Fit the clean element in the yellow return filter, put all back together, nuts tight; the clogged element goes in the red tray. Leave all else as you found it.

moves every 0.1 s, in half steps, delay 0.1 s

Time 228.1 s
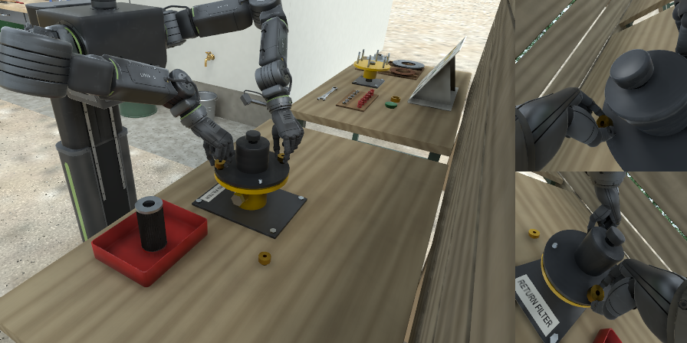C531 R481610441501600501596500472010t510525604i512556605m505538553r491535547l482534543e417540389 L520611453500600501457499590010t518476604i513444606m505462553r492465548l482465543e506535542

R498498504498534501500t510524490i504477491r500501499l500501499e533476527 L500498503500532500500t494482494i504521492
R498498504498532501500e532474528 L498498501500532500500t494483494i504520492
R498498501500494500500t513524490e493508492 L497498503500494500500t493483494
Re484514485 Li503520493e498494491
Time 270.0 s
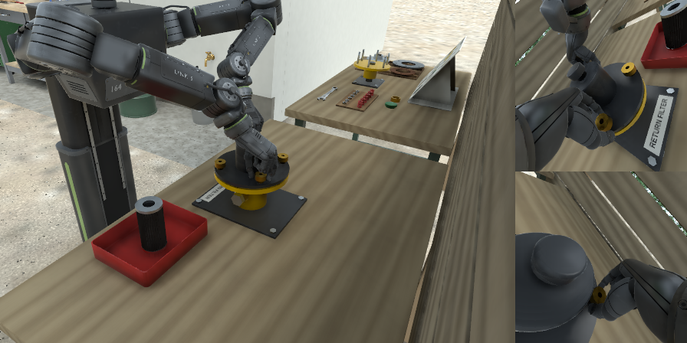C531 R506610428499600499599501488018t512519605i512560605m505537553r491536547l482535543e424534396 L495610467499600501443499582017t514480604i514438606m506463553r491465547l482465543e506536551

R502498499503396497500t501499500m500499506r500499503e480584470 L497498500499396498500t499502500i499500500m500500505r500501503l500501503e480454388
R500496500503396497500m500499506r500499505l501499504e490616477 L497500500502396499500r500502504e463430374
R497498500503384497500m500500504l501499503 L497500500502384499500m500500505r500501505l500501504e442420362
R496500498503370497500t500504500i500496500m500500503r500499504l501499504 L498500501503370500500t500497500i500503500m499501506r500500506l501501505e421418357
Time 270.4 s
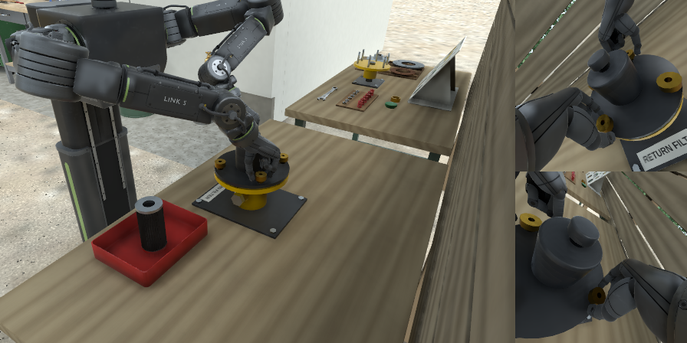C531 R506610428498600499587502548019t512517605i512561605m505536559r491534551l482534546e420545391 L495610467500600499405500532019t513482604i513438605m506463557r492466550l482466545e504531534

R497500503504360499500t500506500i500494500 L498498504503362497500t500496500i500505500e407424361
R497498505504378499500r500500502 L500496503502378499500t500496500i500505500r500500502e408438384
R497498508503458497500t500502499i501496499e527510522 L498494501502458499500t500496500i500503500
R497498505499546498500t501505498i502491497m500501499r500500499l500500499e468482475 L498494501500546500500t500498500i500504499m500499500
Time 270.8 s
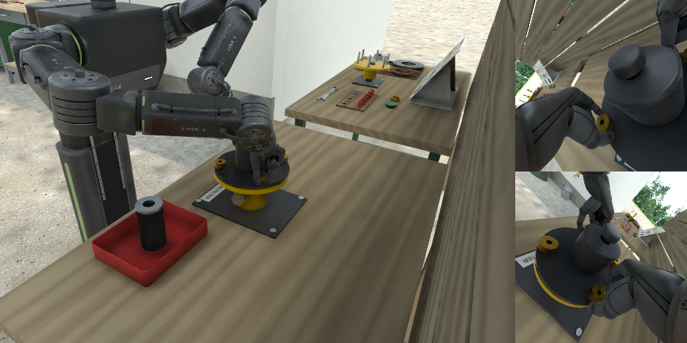C531 R506610427499600500530500595013t512522605i512560606m505536562r491533555l482533550e429558397 L495611467500600501409500459014t513480604i513441606m505464562r492466556l482467550e491518512

R496498501497608500500t501513496i502487496m500500497r500500497l500500498 L495496504500608500500t501491498i501510497m500500498r500500498l500500498e533494566
R496496501499630498500t502515496i502484496l501500498 L495496504500630500500t501485496i502515495m500500497e563516601
R497496503500628497500i502484496m500500497r500500498l501500498 L495498504500628500500t500484495i502515495r500500497e565528613
R497496505502618496500t502512497m500500497r500500498l501500498 L497498503498618501500i502517495m500500497l501500498e562542618
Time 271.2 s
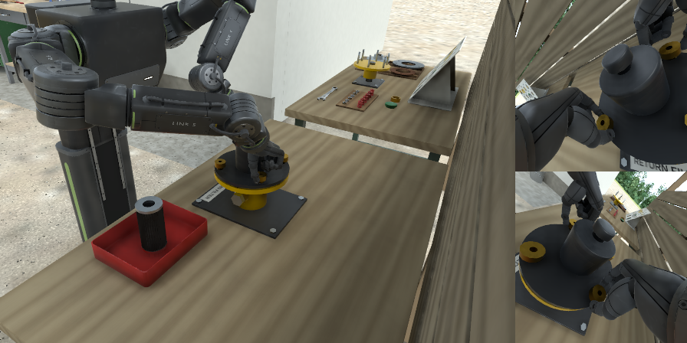C531 R506611427499600498566502575011t512524604i513558605m505536559r491534553l482533549e423552392 L495610467500600501400500499011t514477604i513443605m505464561r492466554l482467549e492515518

R494496505503610497500t502513496r500500498e499432508 L497498503498612501500r500500498e560560631
R494496505503612497500t502514496m500500497r500500498l500500498e510470512 L498498501498614501500t499486496m500500497r500500498l501499498e556580642
R498496504503620497500r500500498l500500498 L498498501497620500500i503517495r500500498l500500498e542586638
R500494503499628496500 L497498503497626500500t499488497i502514496m500500497r500500498l500500498e526578623
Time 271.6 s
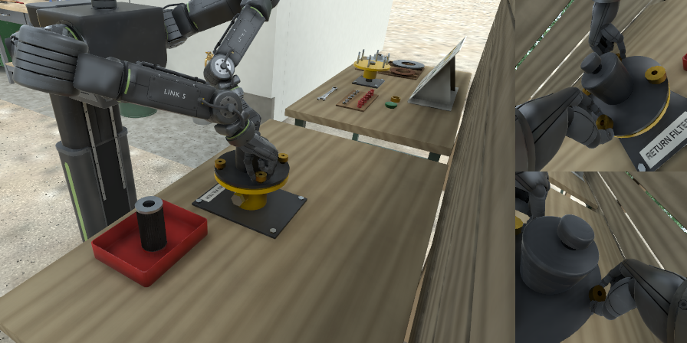C531 R506611428498600500599502516011t511524604i513558605m506536556r492534551l483533546e421540392 L495610467499600501422499563011t514477604i512443605m505464558r492466552l483467547e502523539

R500496503499630496500t504513496m500501498r500501498l500501498 L498500504497628500500t499489497i502513497r500500498l500500498e511546586
R500496503497618497500e565494554 L498500504497618500500t501487497i503515496m500500498r500500498e497504537
R498496504499602498500e565480563 L500498500496602498500t501486496i503517495m500499498r500499498e499502514
R498496504497590500500i502487496r500501499e563464573 L502496499494588500500t501488497e507542515
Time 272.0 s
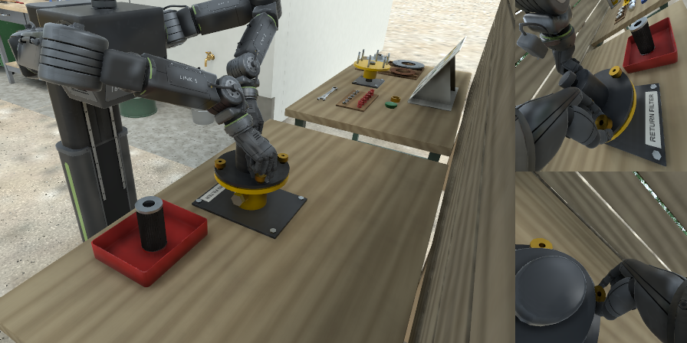C531 R506611428500600501584501445012t512523604i513556605m506537554r492534549l482533544e429539398 L495611467500600502485498599010t512476604i512442605m505464555r492467549l482467544e505532555

R498496504497550500500t502507498i501494498e537462552 L500498497496546501500t501494498i501508498m501500500r500499500
R500496503497492500500t500499500i499500500r500500501 L498498501498492501500t499499499i499498500m500501501r500501501e504518507
R498496501500442500500i500501500r500499501 L496500501500444500500t499500499r500501501e502516509
R497496500500406500500t501498500i500501500 L494500500502408499500t499501500i500498500e507538508
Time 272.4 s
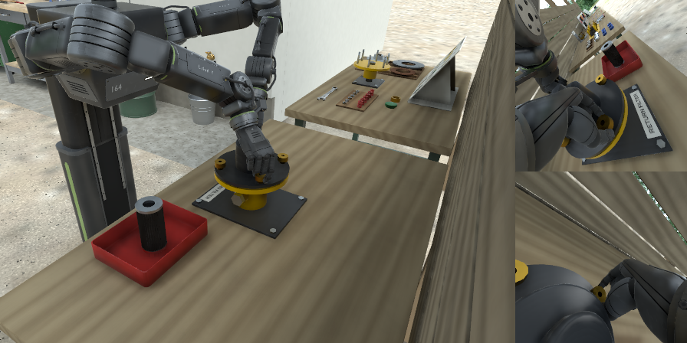C531 R506611428500600500562500422013t511522604i513557605m506537553r492535548l482534544e435534406 L495610467500600500516500599012t514478604i513442605m506463554r492466549l482467544e505536557

R496498498501384502500t501498500i501502500 L496498498499382498500t500502500i500498500
R497498500500374500500t500497500i500503500 L502496496496372498500t500503500i500498500
R496498501500378500500t500498500e450518454 L505494496495376497500i500499500e509518434
R497498500502384499500i500501500m500500501l500500501 L500496497496384498500m500500501r500500501l500500501e503490408
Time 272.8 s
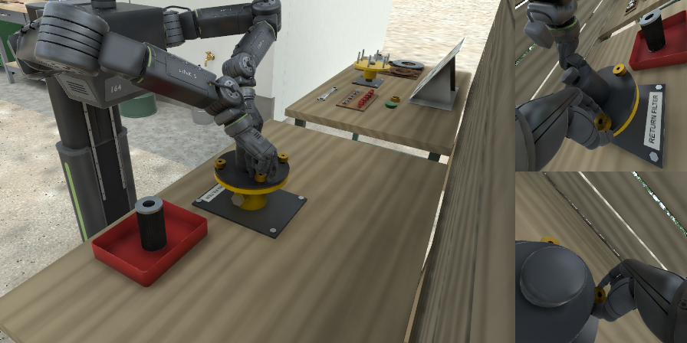C531 R506610428499600500596501472017t512519604i513560605m506537553r492534549l482534544e426533398 L495611467500600502457498590016t512479604i512438606m505464554r492467549l482467544e507542556

R499498498502392499500m500499504r500500503l500499502e473552468 L499496498499392498500t500502501i500501500m500500504r500500502l500500503e494458392
R502498499502396496500t501499500m500500505l500499504e480594467 L497498500500396497500m500500505r500499504l500501503e482440381
R500498497503394497500m500500505r500499503 L497498500502394499500m500500505e462414367
R497498497504384499500m500500505r500500502 L497500500503382497500m500499504r500500503l500501502e439398352
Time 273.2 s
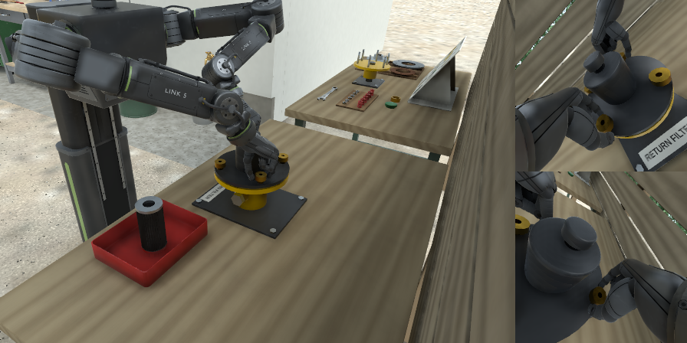C531 R506610428498600499595502530018t512518604i513561605m506537556r492534550l482533545e421541392 L495610467499600499414499551018t512482604i512438606m505464557r492467550l482467546e507538541

R497498500504370499500t500503501i500496500m500500504r500500504l500500503 L500498503503370497500t500496500i500505500m500499503r500500503l500500503e419400351
R497498505503360497500t500504501i500495500 L501496504503360497500t500495500i500506500e411420363
R498498507505384496500i500495500 L500494503502386499500t500495500i500506500e416438393
R498498507503468497500t500501500i500497500 L498494501502468499500t501497499i501504499e440446446
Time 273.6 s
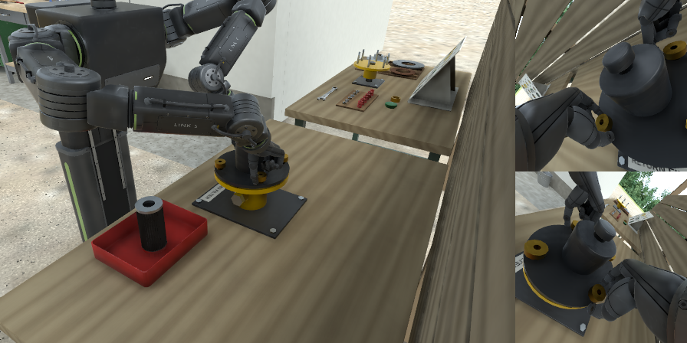C531 R506610427499600499546502589016t512519605i512560606m506537562r492534555l482532550e426556394 L495611467500600500403500474014t512479605i512441606m505463562r492466555l482468550e496522517

R495498504500554500500t500505498i501493498r500500499l501500499e468480472 L498496501500554500500t501492497i501509497m500500498r500500498l500499499
R494498502497612500500t501511497i502489497m500500497r500500497l501500498 L495496504500612500500t502485495i502514495m500500497l501500498e526486564
R494496502499632498500t502512497i502488497 L495496504500630500500t501484496i502514496r500500497l501500498e559516602
R497496505500626497500t503512497i502486496r500500497l501500498 L497496503500626500500i503515496m500500497l501500498e564528611
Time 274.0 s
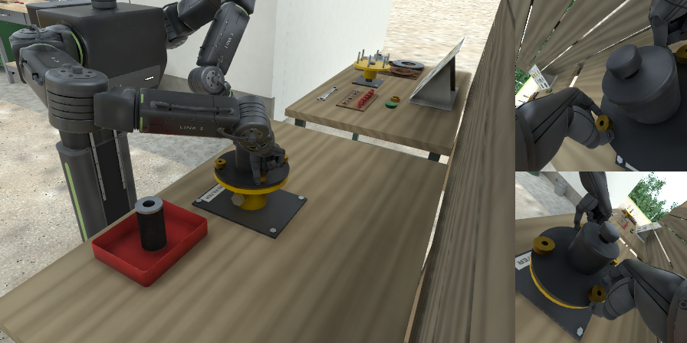C531 R506611427499600499552502585013t511522604i513558605m506537561r492534555l482533549e425554393 L495611467500600500402500482011t513478604i512443605m505463560r492466554l482467549e490515514

R497496505502616496500t504513496i502484495m500500497l501500498e487408503 L497496503499616498500i503516495r499500498l501500498e559540618
R494496505503608497500t504514496r500500498e499440508 L497496503497612500500m500500497r499500498l500500498e556558629
R494496505503610497500m500500497r500500498l500500498e509476511 L497496503497612500500r500500498l500500498e551572638
R497494505502616496500m500500497r500500498l500500498 L498496504498616501500e539578638
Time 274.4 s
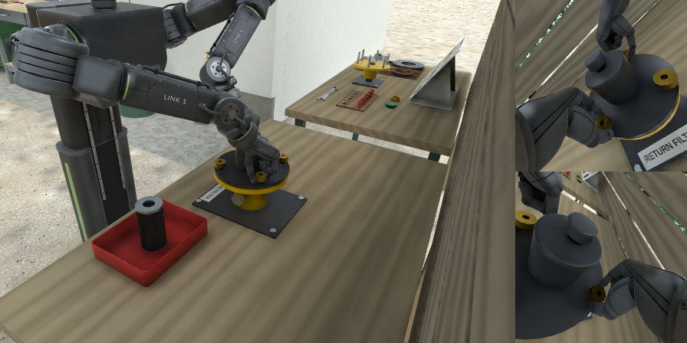C531 R506611427498600499595502530012t511523604i513556605m506537557r492534552l483533547e421540392 L495611467500600501414500551011t512477604i513443605m505463557r492466551l483467547e500521533

R498494504499626496500 L498498504500624500500m500500498r500500498l500500498e523564615
R500494506498630494500m500500498r500500498l500501498 L497498505500628500500
R500494506496614495500e563492554 L497498503497614500500
R500494506497594497500 L500496500494592500500t502487496m500499498r500499498l500499499e489468494
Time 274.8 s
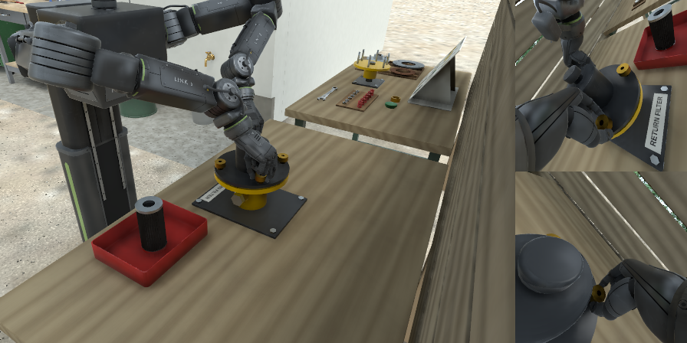C531 R506611427498600501592502460012t511522604i513556605m506537554r492533550l483533545e426539396 L495611467500600503469498595010t512476604i513443605m505463555r492466549l482467544e505531553

R498494504499580498500t505515496i501486496m500501499r499501499l500501499e554478559 L503496497494576500500e505520509
R500494503499568498500e549474560 L502496499496566501500
R500494503497546500500 L498496501498546501500e518570524
R500494503497524500500 L497496503498526501500
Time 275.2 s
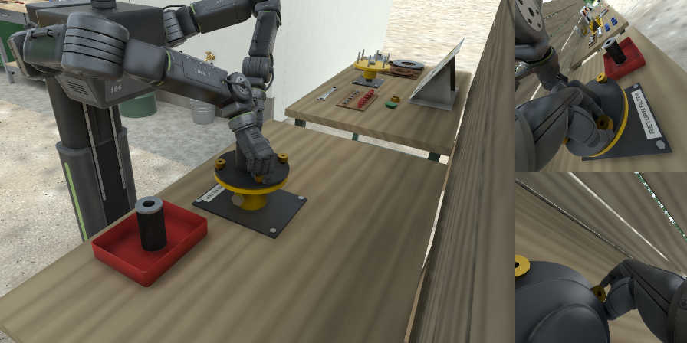C531 R506611428500600501561501420012t511522604i512556605m506538553r492534548l482534543e435536405 L495611467501600500518499598012t514477604i513444605m505462553r492466548l482466543e504531554

Rt505515496r500501499l500501500
Lt500485495r500499499l500499499
hold
Rt504514496i502487496r500501500 Lt500486496i501514496l500499500
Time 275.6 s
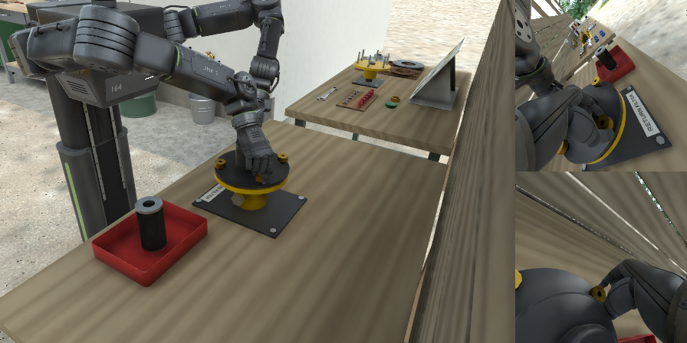C531 R506611428500600500552500414012t512523604i512556605m506538553r491535547l482535543e437535408 L495611467500600500529500596011t514477604i513444605m505462553r492465547l482466543e506536557

R500496503499484498500t502507498i501494498 L497496500499482498500t500493498i500507498
R500496503499458498500t500499500i500501500r500499500e479492479 L498496501502456499500t500501500i501500500r500501501l500501501
R498494501499434498500r500499500 L497496503502436499500i501499500e487448482
R497496500502418499500t500498500i500501500 L494498502501422502500t500502500i500499500
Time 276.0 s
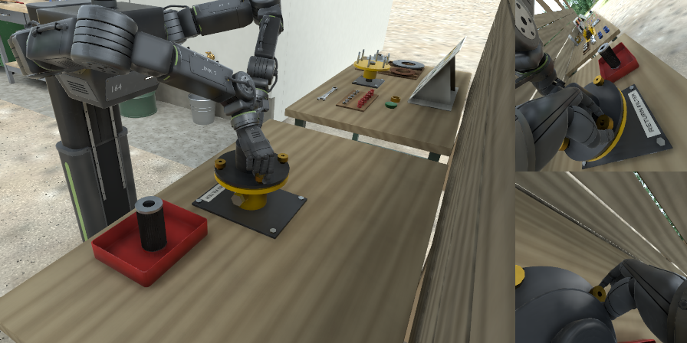C531 R506611428500600500559500419014t513522604i512558605m506538553r492535547l482535543e436534406 L495611467500600500520500598013t513478604i513443605m505462553r492465547l482465543e505533555

R497498500502398499500i500501500e446498449 L496500501500400500500t501502500i500499500
R498498501500382500500t499498500i500502500 L499498498497380500500t500503500i500499500
R497500500500378500500t500498500m500500501r500500501l500499501 L503494497495376497500e512538456
R496498501502384499500t500498500m500499504r500499503l500499503 L503494497495382497500
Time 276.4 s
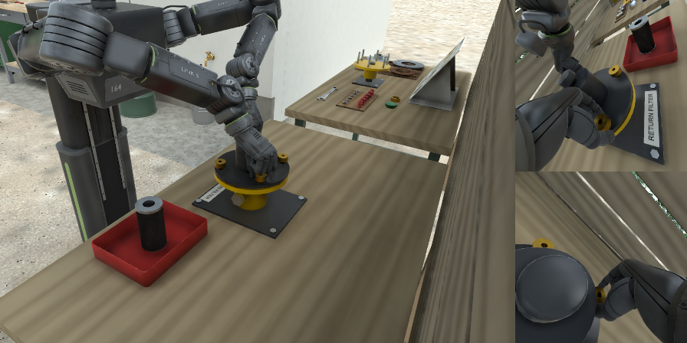C531 R506610428499600500593501463017t513520604i512560605m506538553r492535548l482535543e427533399 L495611468499600503466497594017t514480604i514439605m505462553r492466548l481466543e505534554

R497498500502392499500m500500505e474522473 L500496497497390497500t500501500e502500416
R502496499502398496500m500500505r500500505l500499503e476568466 L496498498499396498500t500502500m500501503r500500502l501500501e488474394
R502496499502402496500m500500505r500500504l500500502e481610466 L497498500500400497500m500501506r500500503l501502502e473446383
R500498497502394499500m500500502 L497500500502394499500i499499500m500502506l501501504e456428372
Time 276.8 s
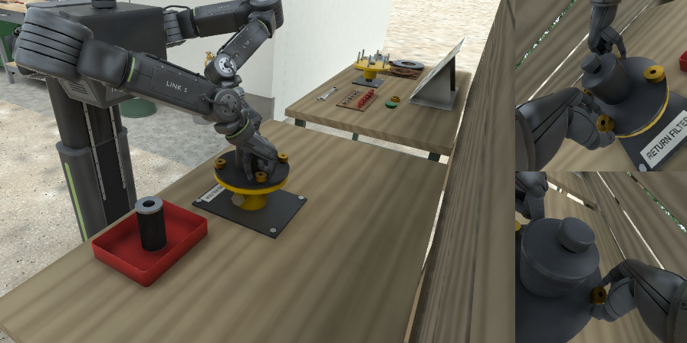C531 R506610428498600499596502528019t512518604i512561605m506538558r492534551l482534546e422537393 L495610467499600500415500553018t513482604i513440605m505462553r492466548l482466544e506535542

R496498498503380500500m500500502r500500502l500500501 L498500501502380499500m500500505e434418362
R496498501504366499500t500504500i500495500m499499502r500500502l501499503 L500498503503368500500t499495500i499505500m500500505r500500505l500500504e416420359
R497498505504358499500 L501496504503360497500i500505500l500500503e404430367
R498498507505406496500t500504500i501499500 L498496501502408499500i500505500e416442406
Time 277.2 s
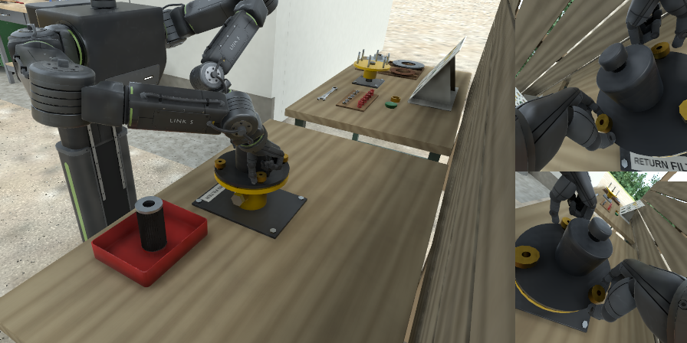C531 R506610427498600499558502581018t513518604i512561605m506537561r492534555l482534548e424554393 L495611467500600500401500488018t513482604i512440605m505464561r492466552l482468548e497523520

R497498505503496497500t500504501m500500501 L498496501499496498500t500501500i500502499e457460468
R497498503499578498500t500503500i501494499 L498496501500576500500t501494499i501507498m500500499e503476531
R494496502497622500500t501509497i501487497m500500498r500500498l500500498 L495496504500620500500t502488497i502513496m500500497r500500497l500500498e549506584
R497496505499630498500t502514495i502482495 L495496504500630500500t501483495i502517495l501500498e560518604
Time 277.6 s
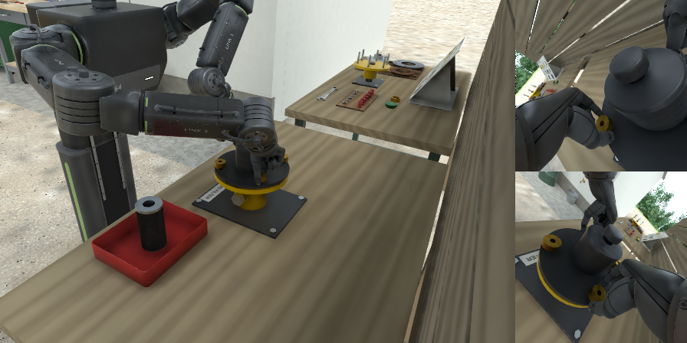C531 R506611427499600500540501591013t512523605i513559605m505536562r492534556l482533550e427556395 L496611467500600500405500469014t513480604i512443605m505464563r492466555l482468550e488514511

R498496504502622496500m500500497r500500497 L495498504500624500500t499485496m500500497e563532612
R497496505503614497500t501514496i502483495m500500497l501500498 L497498503500614500500i503517495m500500497r499500498l501499498e561546619
R494496505503610497500t501515496r500500498e503450510 L497498503498612501500r499500498e561566638
R495496504502614499500m500500497r500500498l501500498e516486513 L498498504498616501500m500500497r500500498l500500498e552582646
